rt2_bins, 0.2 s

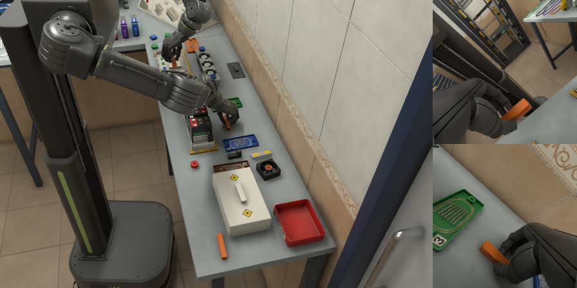R 474 79 913, 0 0 -100, 98 20 0, 10, tips 13 29 104, 19 51 105, 6 51 105, -8 34 54, -18 33 49. L 271 224 1087, 0 0 -100, 97 26 0, 13, tips 13 -26 105, 20 -52 106, 5 -52 105, -8 -35 53, -18 -34 48. Base. Camera 452 -1049 1886, -1 72 -69, 100 2 1

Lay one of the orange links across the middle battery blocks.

0 128 128 142 128 128 128 255 128 130 127 128 127 127 128 127 127 128 128 127 129 128 127 128 128 128 128 128 128 226 128 128 128 128 128 128 128 128 128 128 128 128 128 129 129 128 128 128
